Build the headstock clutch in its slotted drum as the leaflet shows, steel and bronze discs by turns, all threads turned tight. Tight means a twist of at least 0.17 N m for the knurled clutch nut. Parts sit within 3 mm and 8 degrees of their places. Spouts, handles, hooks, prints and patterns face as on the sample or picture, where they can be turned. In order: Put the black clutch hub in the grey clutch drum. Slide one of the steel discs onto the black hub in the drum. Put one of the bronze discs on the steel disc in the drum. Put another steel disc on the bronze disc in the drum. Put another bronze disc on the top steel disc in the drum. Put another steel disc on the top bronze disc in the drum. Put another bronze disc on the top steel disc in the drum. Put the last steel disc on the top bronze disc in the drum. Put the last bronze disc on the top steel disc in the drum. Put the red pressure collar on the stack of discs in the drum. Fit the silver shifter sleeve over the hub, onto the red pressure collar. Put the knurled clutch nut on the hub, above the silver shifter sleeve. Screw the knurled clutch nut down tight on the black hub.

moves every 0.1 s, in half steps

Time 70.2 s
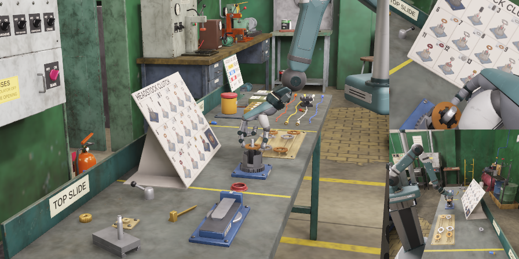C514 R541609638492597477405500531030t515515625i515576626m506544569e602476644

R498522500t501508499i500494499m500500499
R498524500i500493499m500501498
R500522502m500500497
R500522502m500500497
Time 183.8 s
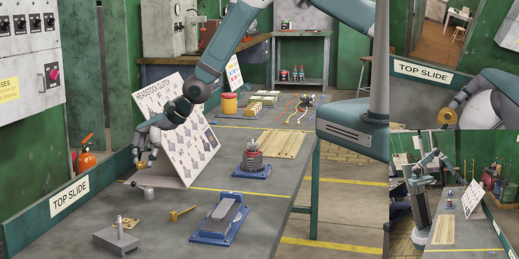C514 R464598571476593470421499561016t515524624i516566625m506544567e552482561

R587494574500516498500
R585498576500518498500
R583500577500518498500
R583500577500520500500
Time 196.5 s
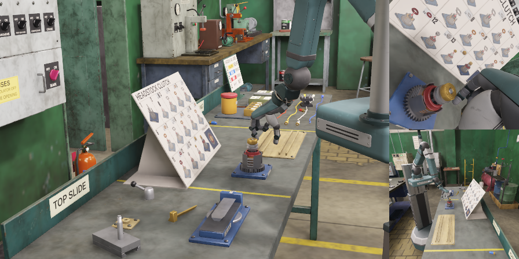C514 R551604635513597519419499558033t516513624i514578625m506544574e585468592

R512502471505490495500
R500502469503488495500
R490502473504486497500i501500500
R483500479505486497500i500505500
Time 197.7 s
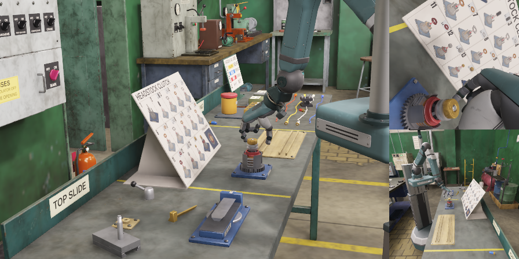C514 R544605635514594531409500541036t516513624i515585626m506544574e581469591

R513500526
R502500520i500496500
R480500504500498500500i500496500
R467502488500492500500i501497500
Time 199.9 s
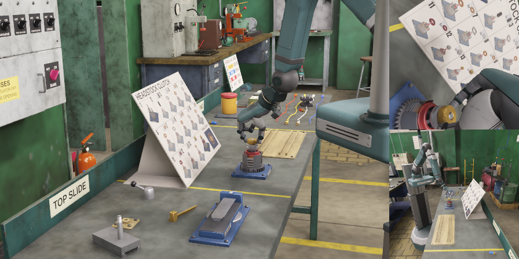C514 R540605637514594531408500540014t515526624i515568626m506544574e580471592

Rt501516495i503479494
Rt502517495i503479494m500500497
Rt501517495m500500497
Rm500500497
Rm500500497
Rm500500497
hold
Rm500500497
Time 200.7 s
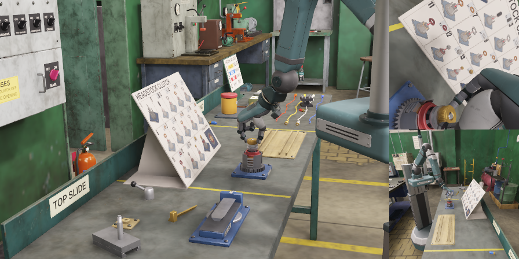C514 R540605637514594531408500540013t516527624i516567626m506544567e580471592

R500500500495506503500
R500498502489514504500m500500497
R503498504485520507500
R503498504484526510500
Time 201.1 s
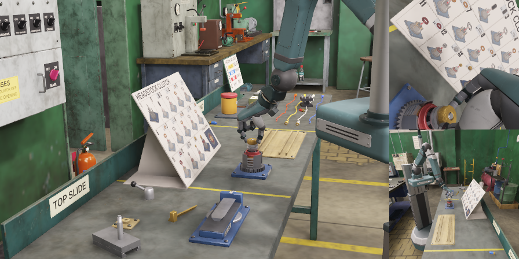C514 R540605637513596524413500548013t515527624i516567626m506544564e580470592

R503498504482528512500m500501499
R503498505482530512500
R505498505482532514500
R505500505485532515500t505517496i502481494
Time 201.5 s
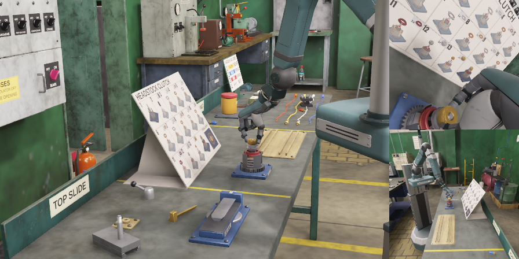C514 R540605638507599508426500567014t513527624i516566626m506545563e581470592

R505500503485530515500
R507500503485530515500
R507500503487530515500
R506500501487530517500
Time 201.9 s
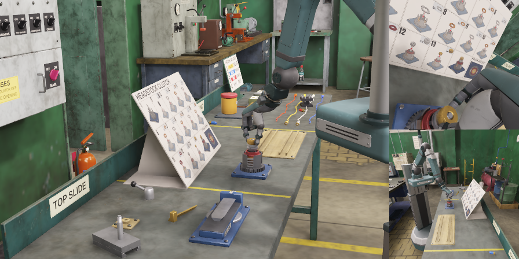C514 R540605638497600498441500581014t515527624i516566626m506545563e582470593

R506500501490530518500
R506500501490530520500
R506500501490530520500
R508500500492530522500
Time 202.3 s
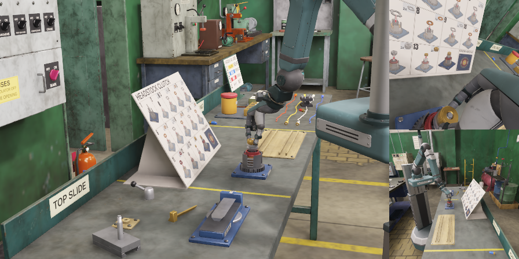C514 R541605638479598492463500593014t514527624i516566626m506545563e583471594

R508502500494528522500
R506502501494524520500
R506500499495518515500
R506500499498512511500
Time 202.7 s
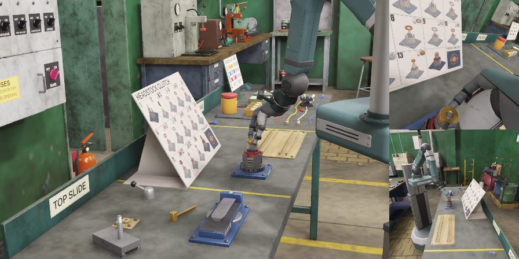C514 R541605638465593493479500598014t514527624i516566626m506545563e583472596

R504500499499506506500t506517495
hold
hold
Rt504512497i501487496
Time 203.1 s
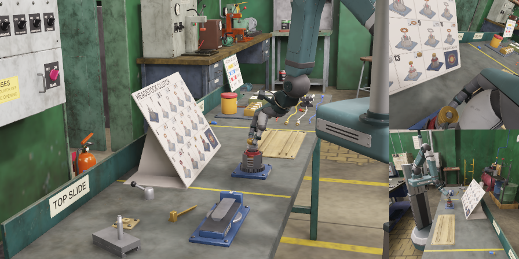C514 R541605638461592494483500599013t514527624i516566626m506545563e582472596

Rt501504499i500496499
Rt500499500i500501500
R502500502t500496500i500503500
Rt500494500i500505500m500500501
Rt501492500i500507499m500499505
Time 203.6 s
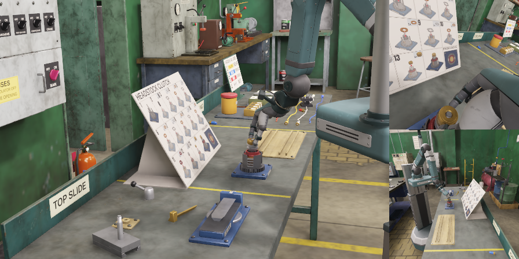C514 R541605638461592494483500599019t514523624i516570626m506545563e583472596

Rt501495500i500505499m500499506
Rt501498500i500502500m500500506
R500500500500498498500m500500506
R500500500501494494500m500500505
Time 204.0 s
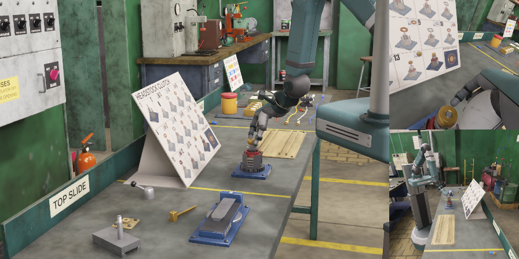C514 R541605638462592493483500599025t515519624i516575625m506544570e583472596

R498498500502488489500m500500504
R496498501505482485500
R496498501506476480500
R496498501506474478500
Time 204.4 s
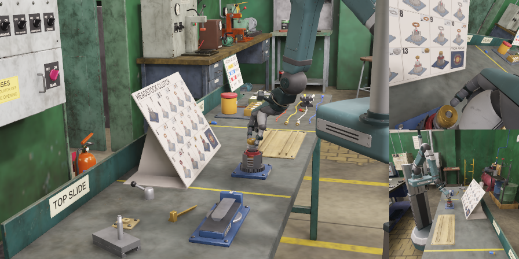C514 R541605638474596492470500595025t515519624i516575626m506544574e583471595

R496498499508472480500
R496498499509472482500
R496500499509472482500
R496500499510472482500
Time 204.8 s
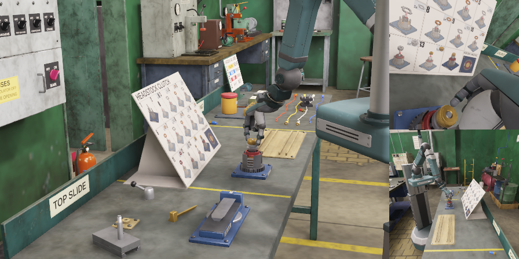C514 R541605638488599494453500588025t515519624i516575626m506544574e583470594

R495500497511470483500
R495498497511470483500
R497500496513472485500
R497500496514474487500
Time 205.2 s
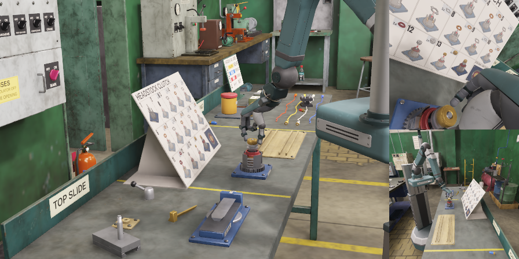C514 R541605638503600503432500574025t515519624i516575626m506544574e582470593

R497500496512476487500
R498500498509482492500
R500500498505490495500
R502500498502496498500
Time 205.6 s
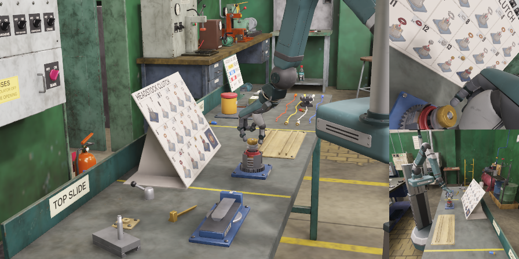C514 R540605638508599510423500564025t515519624i516575626m506544574e581470592

R500500500
R500500500500500500500
hold
Rt500505500i499494500
hold
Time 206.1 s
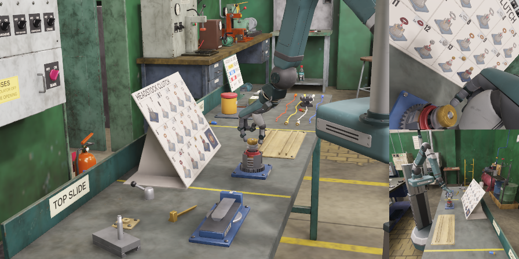C514 R540605638509599511422500563022t515521624i515572626m506544574e581470592

Ri500494500
Rt500504500i500493499
Ri500498499
Rt500503500
Rt500499500i500498500
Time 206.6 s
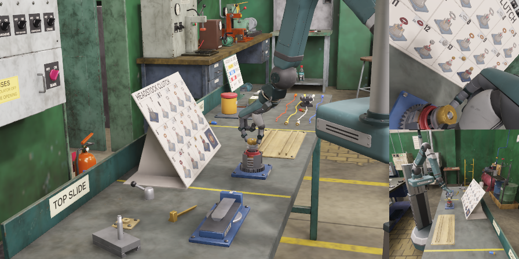C514 R540605638509599511423500563016t515525624i515569625m506544574e581470592

Rt501507498i502489498m500500499
Rt502516496i503481495m500500497
R500500500t502521494i504477493
Rm500500497
Rt502521494i503478493m500500497
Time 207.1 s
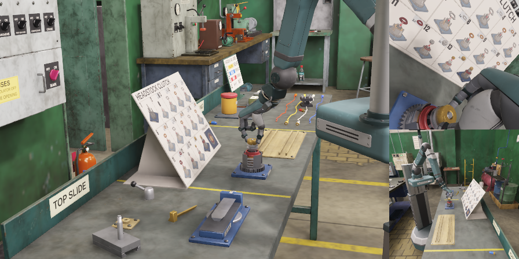C514 R540605638509599511423500563013t515527624i516567625m507544571e581470592

Rm500500497
Rm500500497
Rm500500497
hold
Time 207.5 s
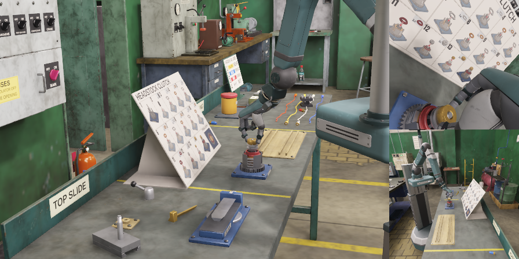C514 R540605638509599511423500563013t516527624i516567626m507544567e581470592

R500500500496506503500i503478492m500500497
R502500502493514506500
R502500502490520510500
R502500502488524513500m500501498
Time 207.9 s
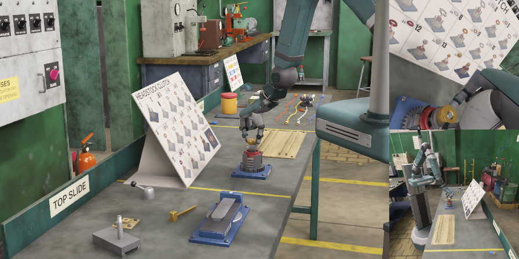C514 R540605638504600504430500572013t514527624i516566625m507544564e582470593

R504500501489528515500
R505500503487528515500
R505500503487530515500
R507500503489530517500t508520494
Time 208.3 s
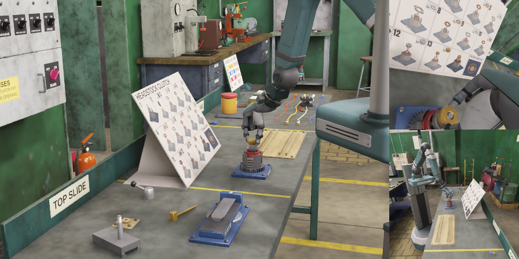C514 R540605638492600495448500585013t511528624i517566625m507545563e582470593

R507500503491528518500
R507500503492528520500
R509500502492530520500
R508500500492528520500t511521494
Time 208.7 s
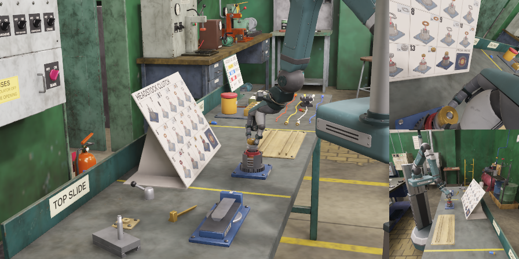C514 R541605638478597492464500593013t511528624i517566625m507545563e583471595

R506500501494526520500
R506500501494524520500
R506500501497518515500
R506500501498512511500t512521494
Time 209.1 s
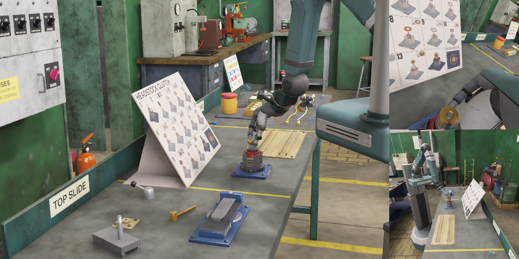C514 R541605638463593493481500598013t511528624i517566625m507545563e583472596

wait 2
Rt509515496i500484495
Rt503504499i500495499
Rt500499500i500501500
Rt500497500i501503500
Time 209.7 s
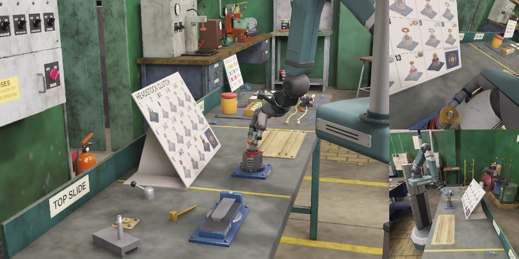C514 R541605638462592493483500598015t510527624i517568626m507545563e582472596

R505500503t500494500i500505500m500500501
Rt503492501i499506500m500499505
Rt504494501m500498507
Ri499502500m500498508
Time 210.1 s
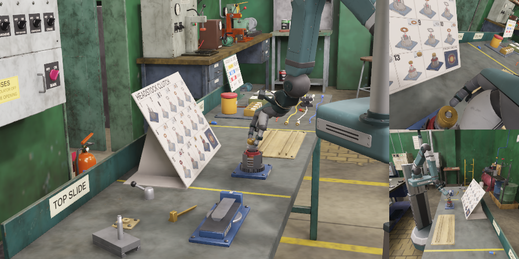C514 R541605638462592493483500599024t513520624i516574626m507544567e583472596

Rt502500500i499500500m500500506
Rt501500500
Rm500501502
hold
hold
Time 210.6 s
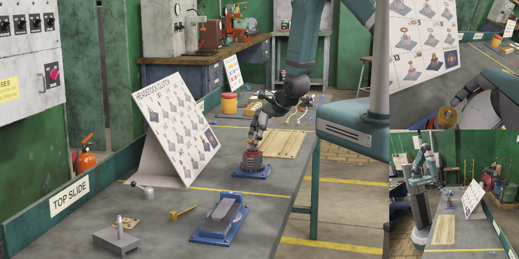C514 R541605638462592493483500599025t514519625i515575626m507544573e583472596

R502472498t501497500i500503500
R503446495502496498500
R509434486504488489500m500500501
R516434478504478481500
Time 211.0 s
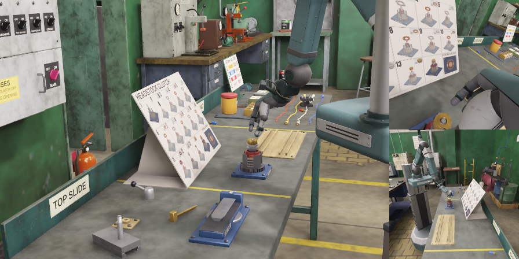C514 R542595637465594493479499598029t515516625i515577626m507544574e588465589

R517442474505474476500
R517452474506474478500
R514466479505478483500
R509478486504484489500
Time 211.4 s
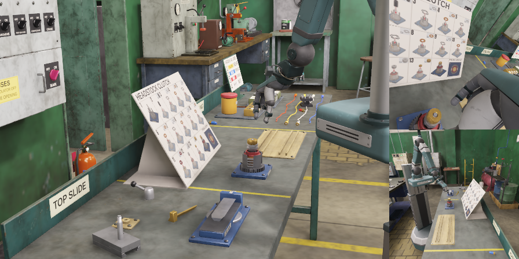C514 R547585631481598493461500592029t515516625i515577626m507544574e596456578

R502488491
R499496496500498498500
hold
hold
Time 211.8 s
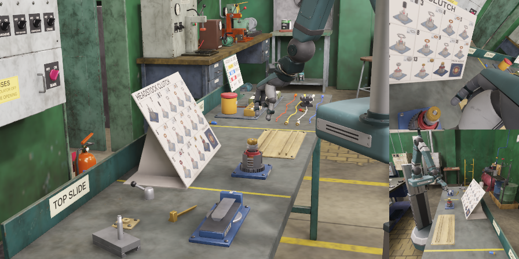C514 R547583630484598493458500591029t515516625i515577626m507544574e597455576

hold
hold
hold
hold
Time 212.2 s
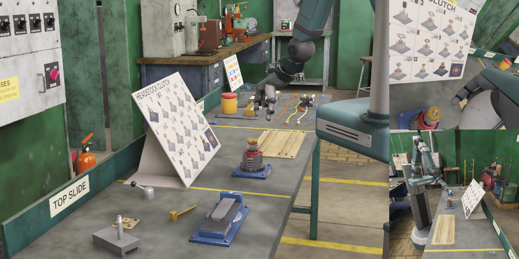C514 R547583630484598493458500591029t515516625i515577626m507544574e597455576

hold
hold
hold
hold
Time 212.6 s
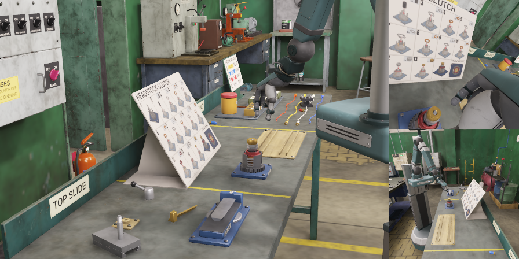C514 R547583630484598493458500591029t515516625i515577626m507544574e597455576

done
